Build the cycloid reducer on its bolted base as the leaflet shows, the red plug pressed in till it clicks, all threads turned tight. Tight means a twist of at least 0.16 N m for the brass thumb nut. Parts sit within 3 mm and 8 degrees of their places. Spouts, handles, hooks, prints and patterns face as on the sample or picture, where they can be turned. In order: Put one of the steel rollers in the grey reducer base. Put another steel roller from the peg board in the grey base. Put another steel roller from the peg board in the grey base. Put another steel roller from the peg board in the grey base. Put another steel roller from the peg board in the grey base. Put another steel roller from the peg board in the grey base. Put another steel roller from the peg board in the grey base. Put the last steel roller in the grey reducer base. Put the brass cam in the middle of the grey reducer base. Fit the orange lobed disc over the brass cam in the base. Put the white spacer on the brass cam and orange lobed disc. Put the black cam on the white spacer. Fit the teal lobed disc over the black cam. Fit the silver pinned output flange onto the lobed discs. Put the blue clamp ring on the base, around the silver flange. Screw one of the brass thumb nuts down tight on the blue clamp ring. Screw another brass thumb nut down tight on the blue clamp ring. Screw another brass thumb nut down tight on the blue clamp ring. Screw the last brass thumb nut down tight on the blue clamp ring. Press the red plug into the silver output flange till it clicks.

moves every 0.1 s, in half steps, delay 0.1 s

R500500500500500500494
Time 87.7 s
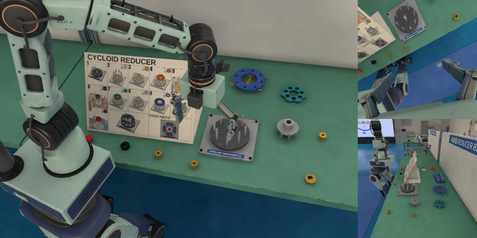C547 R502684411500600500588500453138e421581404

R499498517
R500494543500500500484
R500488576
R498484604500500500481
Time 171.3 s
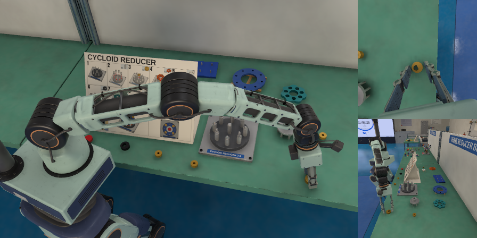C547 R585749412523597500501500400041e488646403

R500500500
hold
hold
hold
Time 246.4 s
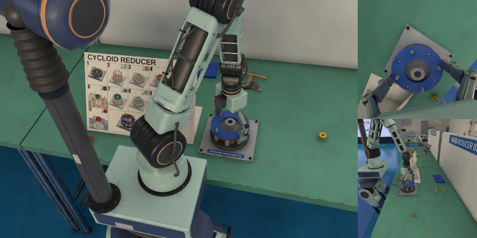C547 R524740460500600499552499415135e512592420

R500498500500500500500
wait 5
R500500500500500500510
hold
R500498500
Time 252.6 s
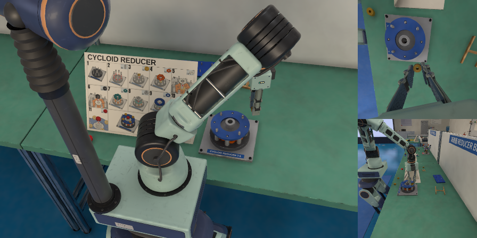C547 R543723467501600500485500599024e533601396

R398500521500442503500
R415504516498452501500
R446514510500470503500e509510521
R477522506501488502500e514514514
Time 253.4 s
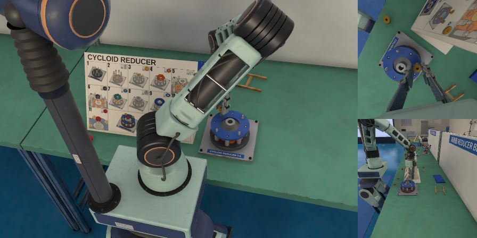C547 R518726472500600500441500581024e533602403

hold
R500500500
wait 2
R500502500
R497506500
R496510498498500501500
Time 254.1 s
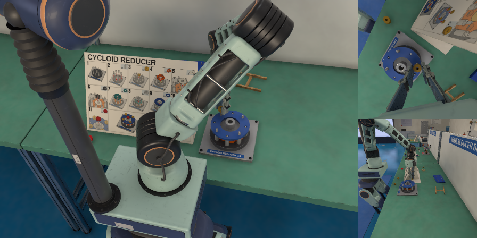C547 R518726472500600500441500581024e533602403

R497512500
R500512500
R500512500
R500510500
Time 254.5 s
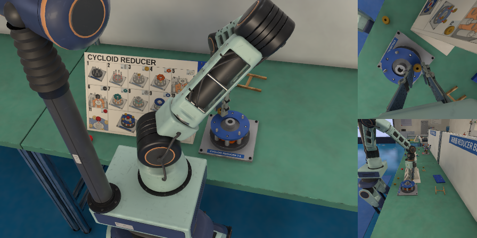C547 R517729471499600499441500581024e534603405

R500510500
R500500500
hold
hold
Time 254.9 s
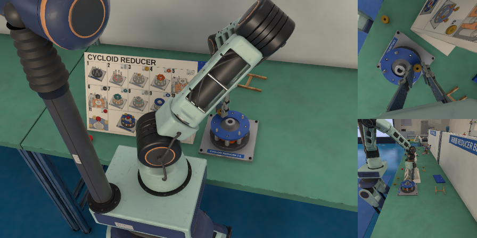C547 R517729471499600499441500581024e534603406

hold
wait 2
R500500500500506500504
R500500500500528500500
R500500500500554500500
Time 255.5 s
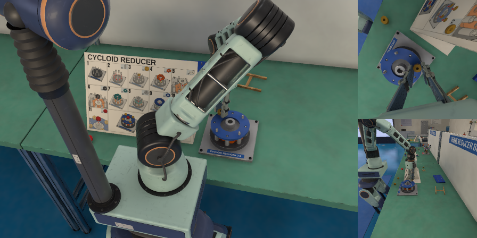C547 R517729471499600499444500583024e534603406

R498500501500582500500
R498500501500604500500
R498500501500616500500
R498500501499616498500e460476520
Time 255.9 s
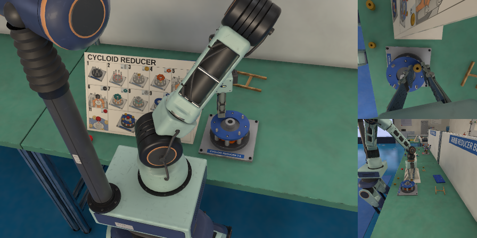C547 R517729471499600500507500600025e527598409

R498500501499614498500
R498500501500616500500
R498500501500616500500
R498500501499616498500
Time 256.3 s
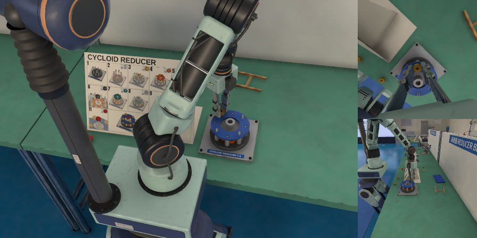C547 R517730472499600500581501559025e518594413

R498500501499614498500
R498500501500616500500
R498500501500616500500e475492513
R498500501500616500500
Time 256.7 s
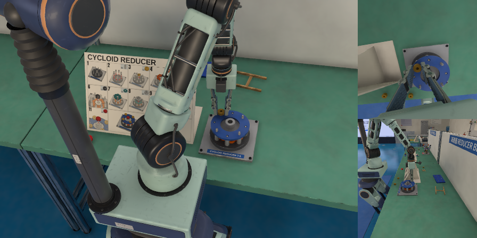C547 R518730472500600500597500478025e510591418

R498500501500616500500
R498500501500614500500
R498500501500616500500
R498500501500612500500
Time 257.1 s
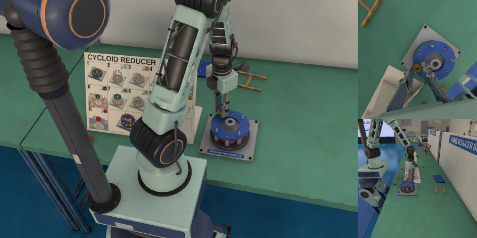C547 R518730471499600500546500411025e504589421

R498500501500590500500
R498500501500562500512
R498500501500532500500
hold
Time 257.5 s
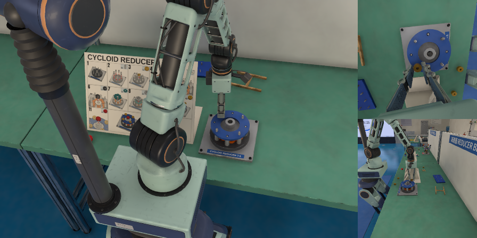C547 R518730472500600500488500401032e499588423

hold
hold
hold
R500500500500474500500
R500500500500444500500e519502492
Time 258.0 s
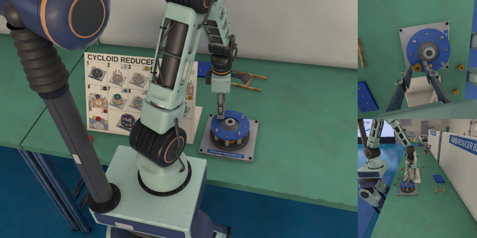C547 R518730472500600500489500401037e499588423

R500500500500414500500
R500500500500394500500
R500500500500386500500
R500500500500382500500
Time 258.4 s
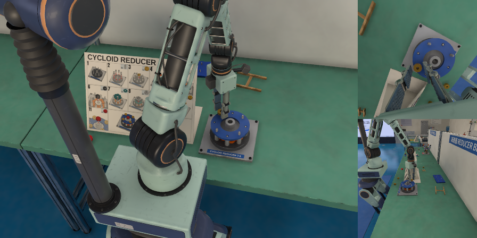C547 R517730472500600500554500416037e503589421

R501500502500386500500e533508483
R500500500500386500500
R500500500500384500500
R497500500500382500500
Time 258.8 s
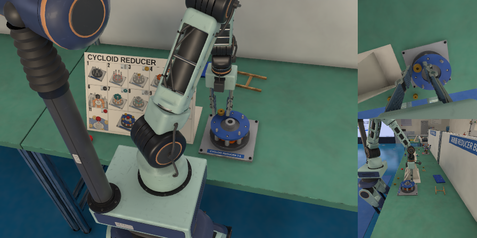C547 R517729472500600500599500488037e510590418

R500500500500386500500e538514480
R500500500500386500500
R500502500500386500500
R499502498500386500500
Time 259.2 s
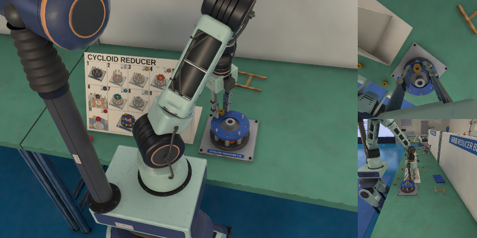C547 R517729472500600500574500568037e517593414

R500500497498382501500e545524476
R500500497498382501500
R500500500501386502500
R500500500501384502500
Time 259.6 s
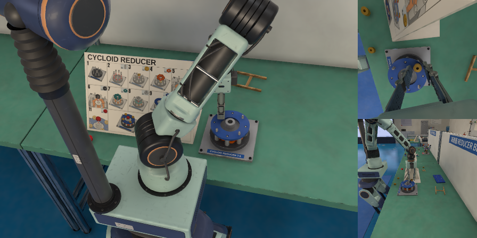C547 R517730471500600500496500600037e526598409

R502500499500382500500e549536478
R500502500500384500500
R500502500500382500500
R502500499500384500500
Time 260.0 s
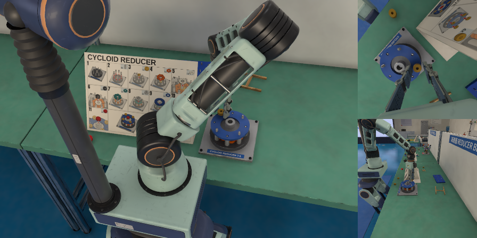C547 R517730471499600500421500561037e536605405

R502500499500384500500e540544480
R500500500501386502500
R500502500500414500500
R500502500500442500500e535546489
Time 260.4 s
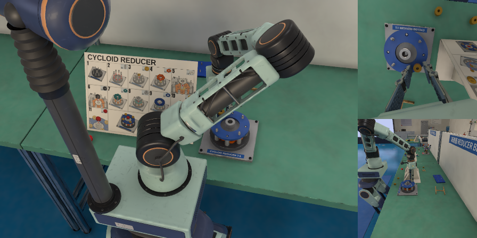C547 R517729471499600500402499482037e544614400

R498500501500464500484e546564483
hold
hold
hold
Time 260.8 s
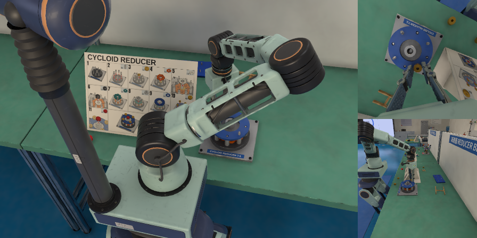C547 R517730471499600500408499461025e551623398

hold
hold
R501500502500500500493
R501500502500500500504
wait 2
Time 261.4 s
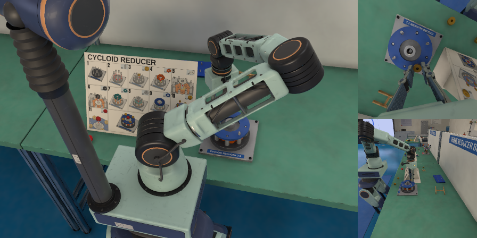C547 R517730471499600500408499462025e551623398

hold
hold
hold
R500500500500526500500
R500500500500556500500e490486503
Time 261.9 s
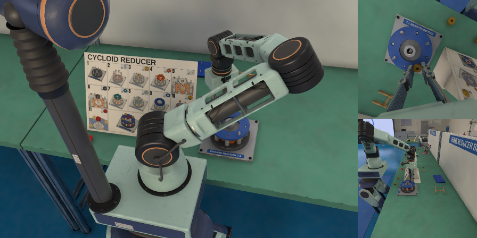C547 R517730471499600500407499463025e551623398

R500500500500586500500
R500500500500604500500
R500500500500614500500e472460513
R500500500500616500500
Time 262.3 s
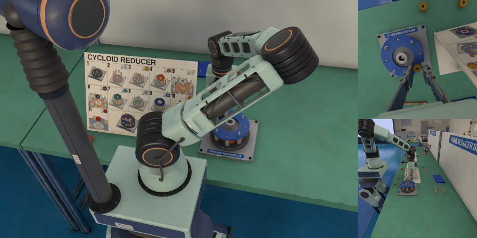C547 R517730471499600500404499529025e547617399

R500500500499616498500
R498500501499616498500e464462519
R498500501499618498500
R500500500500616500500
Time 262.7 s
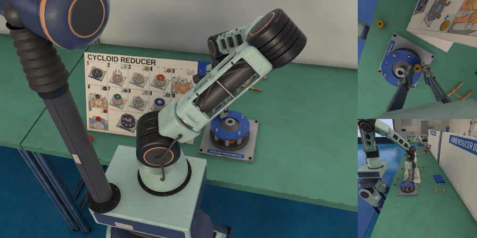C547 R517730471499600500460500592025e540609403

R501500502500616500500
R501500502499614498500e459468523
R500500503499616498500
R501500502500616500500
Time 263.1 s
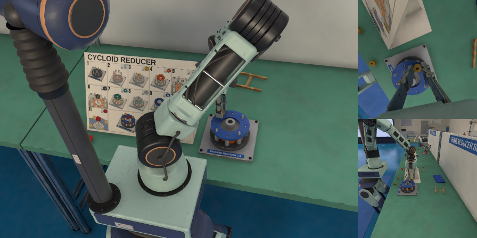C547 R517730472500600500545500589025e531601407

R501500502500616500500
R500500500500618500500
R500500500499616498500e462482520
R498500501497616500500
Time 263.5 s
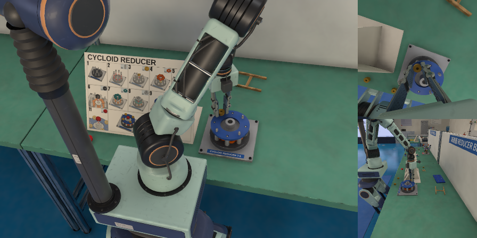C547 R517730472500600501597500523025e521595412

R500500500498614501500
R500500500500618500500
R500500500500618500500
R498500501500614500500
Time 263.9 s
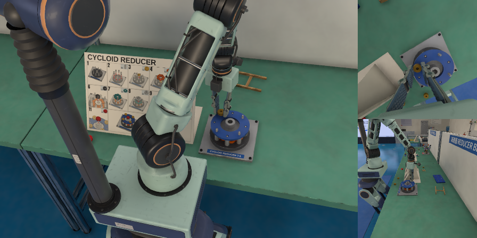C547 R518730472499600500581500442025e513592416

R498500501499616498500e469492515
R498500501499610498500
R498500501500590500500
R498500501500560500511
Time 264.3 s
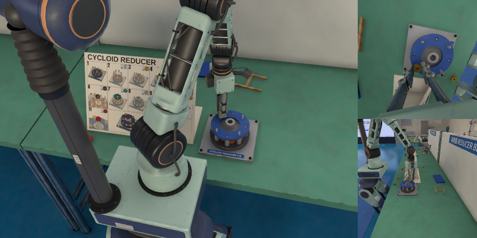C547 R518730471499600500511500401025e507590420

R498498501500532500500
hold
hold
hold
hold
